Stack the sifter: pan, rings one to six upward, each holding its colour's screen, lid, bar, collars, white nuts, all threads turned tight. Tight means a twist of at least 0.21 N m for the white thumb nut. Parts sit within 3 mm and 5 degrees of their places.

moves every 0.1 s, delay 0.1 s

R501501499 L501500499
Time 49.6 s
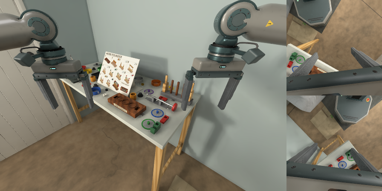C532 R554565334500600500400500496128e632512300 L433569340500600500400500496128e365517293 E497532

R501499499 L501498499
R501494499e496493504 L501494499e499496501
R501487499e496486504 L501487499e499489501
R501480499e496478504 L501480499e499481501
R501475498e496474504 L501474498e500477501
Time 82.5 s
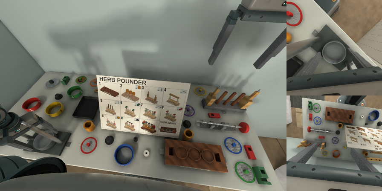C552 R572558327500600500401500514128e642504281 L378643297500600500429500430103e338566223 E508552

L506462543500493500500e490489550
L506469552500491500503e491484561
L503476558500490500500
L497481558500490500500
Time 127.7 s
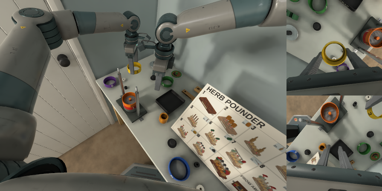C552 R524605348499600501528499596031e604514318 L488620395500600500481501402089e417539348 E508552

R564474499499496500500 L516499437
R564474499500496500500e549495466 L506499436
R564474499500496499500e546495464 L495498435
R563474498500497499500e541498465 L485498437
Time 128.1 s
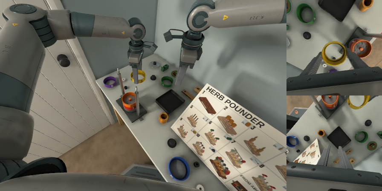C552 R547596348499600500523500597031e622512305 L492620373500600501481501402089e411537347 E508552

R563474498500497499500e539501464 L477499441
R563474499500497499500e536501464 L475499450
R563474500500496499500e532501465 L477499459499499500500
R563474499500496499500 L483499472
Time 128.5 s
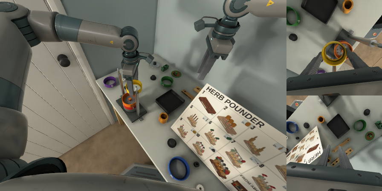C552 R570587348499600500519500598031e637512292 L485620354500600501481501402089e401535343 E508552

R563474499500496499500 L491500485
R564475498500496499500
R564477496500496499500
R564482491500497499500e522508468 L499499499
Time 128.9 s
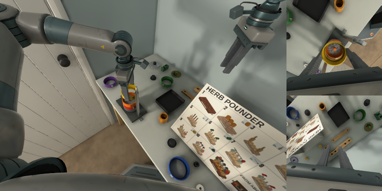C552 R592578348499600501514500599031e647515279 L482620349500600500481500402089e399536342 E508552

R563489483500497499500e523510464
R560499474500496499500e524515461
R555510465500496499500e525521457
R549520459500496499500
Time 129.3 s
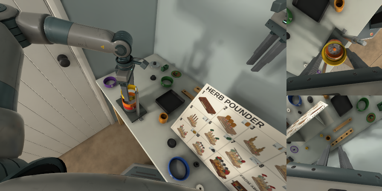C552 R615575342499600501510500600031e656520264 L482620349500600500481500402089e399536342 E508552

R543525455500497500500
R540529453499496500500
R538530452499496499500
R538530452499496499500
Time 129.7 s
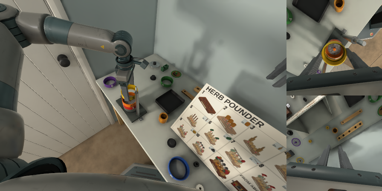C552 R630584326499600501505500600031e664532246 L482620349500600500481500402089e398536342 E508552

R538530453500497499500
R538530453500497500500
R538530452500497500500
R538530452499497500500
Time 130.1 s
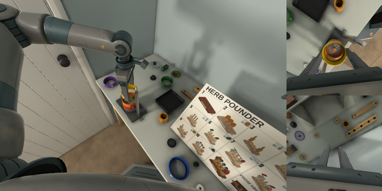C552 R644596310499600501501499600031e666545226 L482620349500600500481500402089e398536343 E508552

R538530452499496499500
R538530453499496499500e493534452
R538530453500496499500e491532454
R538530453500497500500e488533454
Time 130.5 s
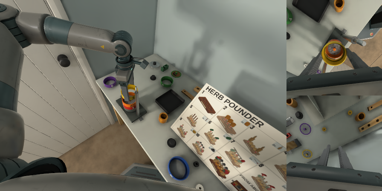C552 R658607293499600500496500600031e664558207 L482620349500600500481500402089e398536343 E508552

R538530452500497499500
R538529452500497499500
R538530452500497499500
R538530453500497499500e485510464
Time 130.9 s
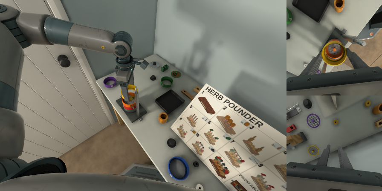C552 R672619277499600501492499600031e659568192 L482620349500600500481500402089e398536343 E508552

R538530453499496499500
R538529453499496499500
R537527455500496499500
R532525460e489508481
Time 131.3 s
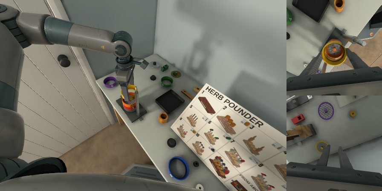C552 R686629260499600500487500599031e653570180 L482620349500600500481500402089e398536343 E508552

R526520467500498499500e491506485
R518514477e495504492
R509506487e498502497
hold
